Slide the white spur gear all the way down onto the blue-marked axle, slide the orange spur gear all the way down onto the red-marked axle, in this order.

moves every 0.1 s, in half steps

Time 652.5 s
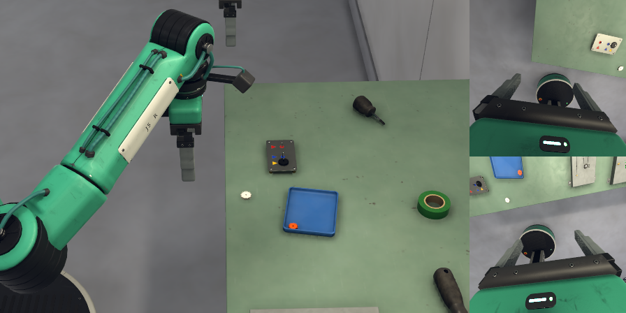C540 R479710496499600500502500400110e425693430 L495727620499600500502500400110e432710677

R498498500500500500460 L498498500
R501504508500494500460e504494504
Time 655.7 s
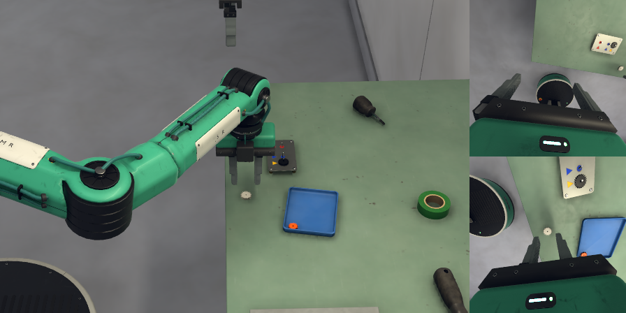C540 R501766540500600500600500498034e445704465 L495727621499600500502500400110e432710678

R498532500500502500500
R498538500
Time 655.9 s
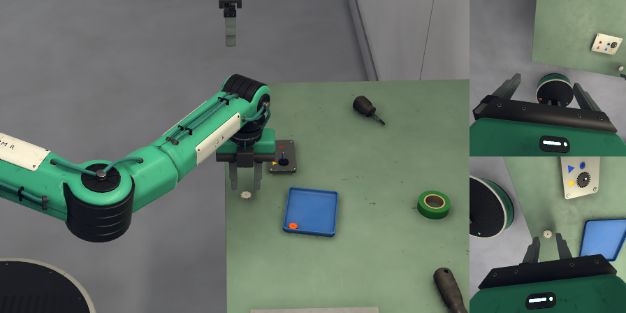C540 R501770540500600500600500497034e445706466 L495727621499600500502500400110e432710678

R498534500500502498500
R496526498
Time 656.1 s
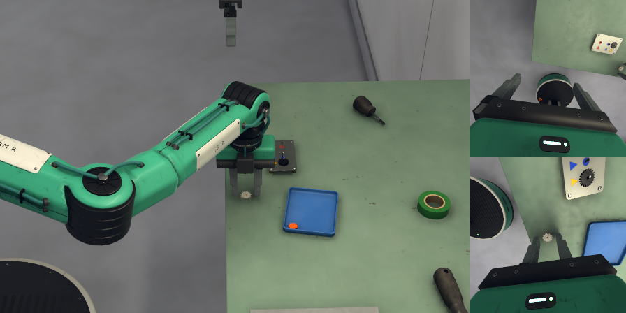C540 R501774540500600500600500497034e445708466 L495727621499600500502500400110e432710678

R496516498
hold
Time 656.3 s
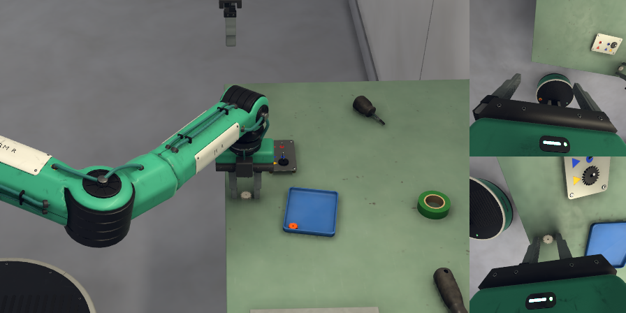C540 R501776540500600500600500497034e445709466 L495727620499600500502500400110e432710678

hold
R500498500500500500466
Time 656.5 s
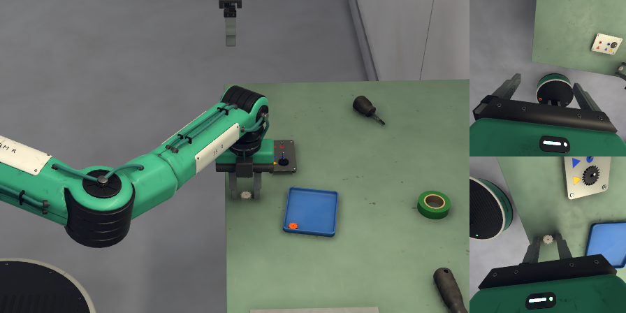C540 R501776540500600500600500497032e445709466 L495727621499600500502500400110e432710678

hold
hold
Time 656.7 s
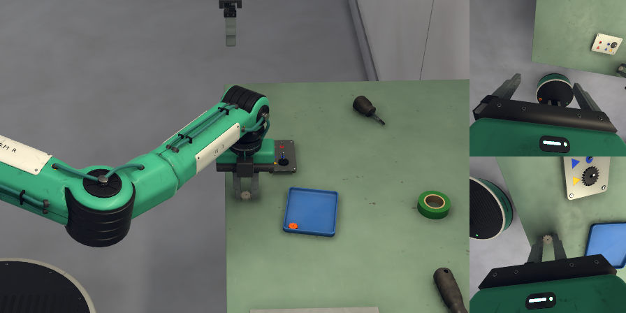C540 R501776540500600500600500497021e445709466 L495727621499600500502500400110e432710678

hold
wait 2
R498480498
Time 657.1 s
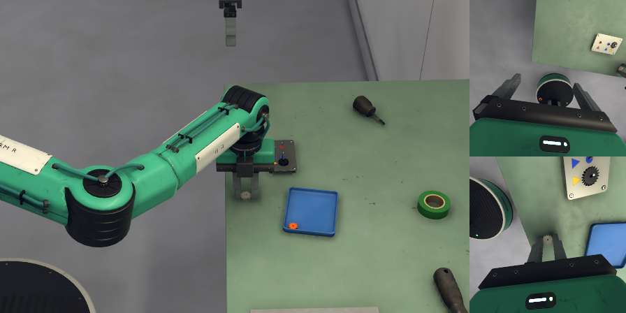C540 R501776540500600500600500497021e445709466 L495727621499600500502500400110e432710678

R500460502
R509442519502498500500
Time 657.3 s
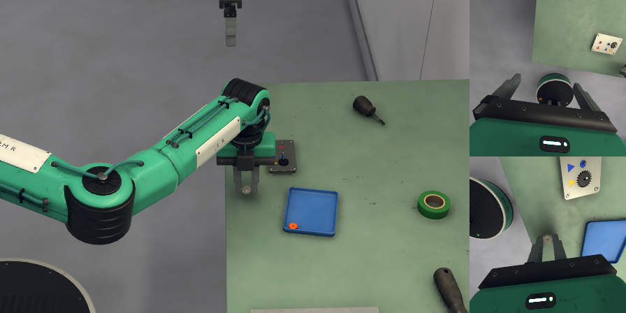C540 R502770541500600500600500497021e445708466 L495727620499600500502500400110e432710678

R521438539
R539454561500498500500
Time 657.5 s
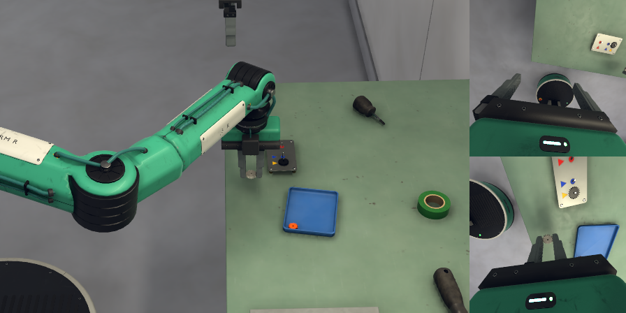C540 R505764546500600501600500498021e447705470 L495727620499600500502500400110e432710678

R550478578498496500500
R554494584e525486624
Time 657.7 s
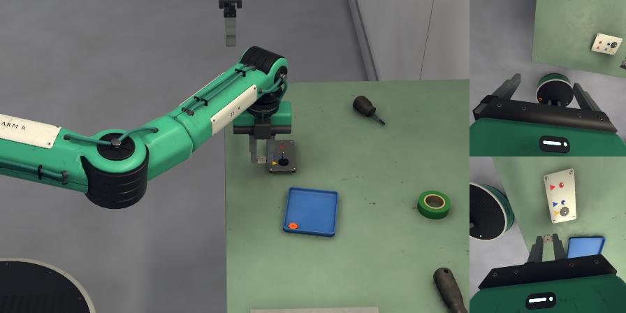C540 R511763555499600500600501500021e450704481 L495727621499600500502500400110e432710678

R554498580500498498500
R545504569502498498500
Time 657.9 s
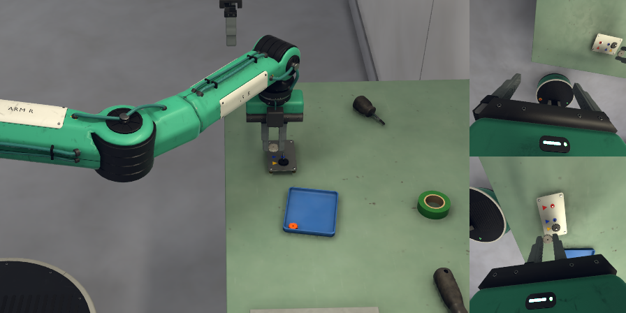C540 R517763564499600500600501500021e451702494 L495727621499600500502500400110e432710678

R534510554502498498500
R520516531500498498500
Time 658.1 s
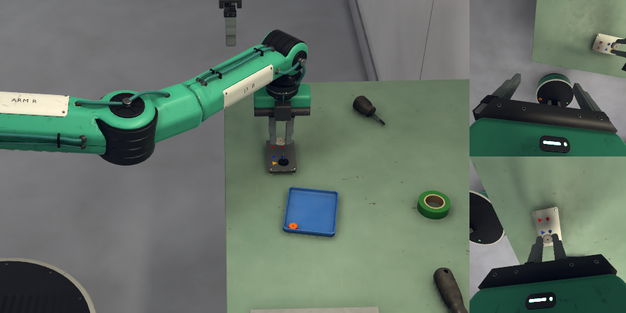C540 R520764569499600500600501501021e451702504 L495727621499600500502500400110e432710678

R507520512500498498500
R500514500
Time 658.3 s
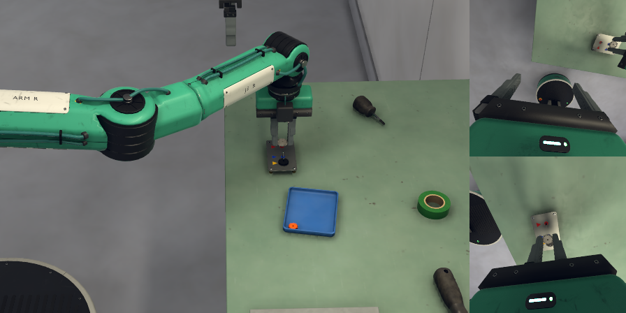C540 R521767570500600500600500502021e451703508 L495727621499600500502500400110e432710678

hold
hold
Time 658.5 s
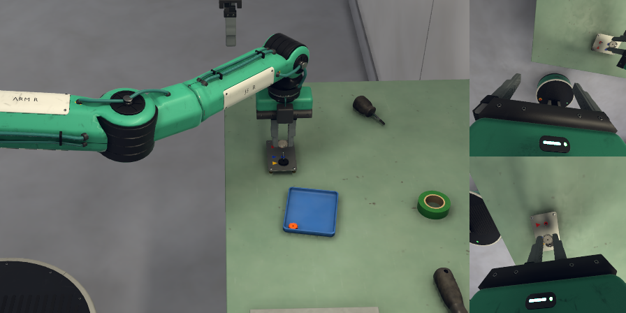C540 R521767570500600500600500502021e451703508 L495727621499600500502500400110e432710678

hold
R498502496500502500500
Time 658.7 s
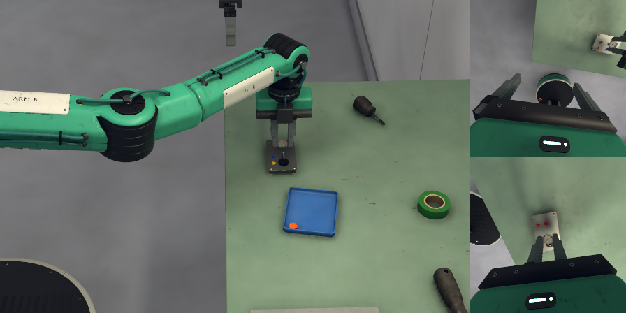C540 R521767570500600500600500501021e451703508 L495727621499600500502500400110e432710678

R497506490
R497508488
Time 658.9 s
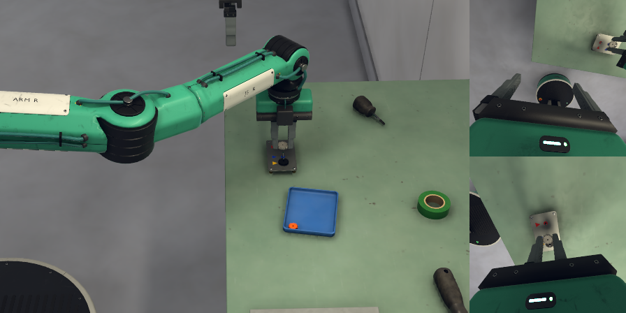C540 R521768569500600500600500501021e451704507 L495727621499600500502500400110e432710678

R497508488
R497508492
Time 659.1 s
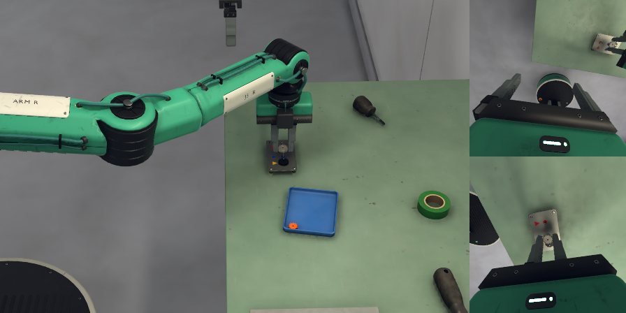C540 R521769568500600500600500501021e451704506 L495727621499600500502500400110e432710678

R498508496
R496508498
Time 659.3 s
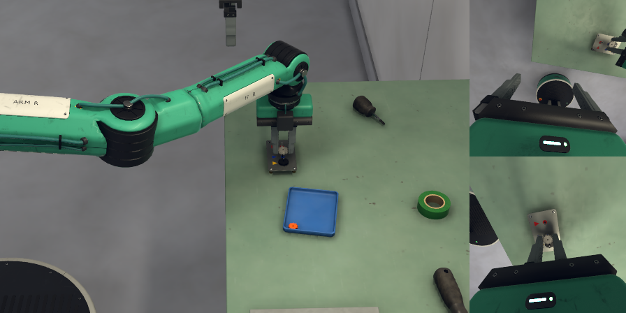C540 R521770568500600500600500501021e451705507 L495727621499600500502500400110e432710678

R496506498
hold
hold
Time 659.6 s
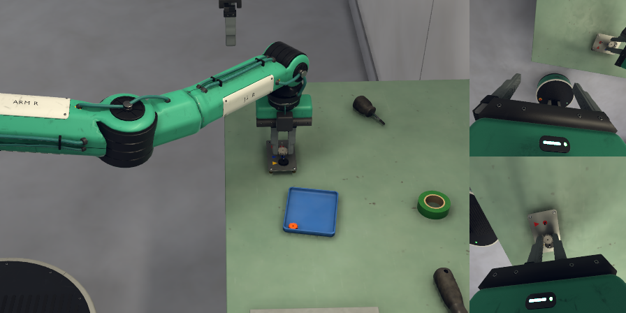C540 R521771568500600500600500501021e451705507 L495727621499600500502500400110e432710678

hold
R498504496
R500504494
hold
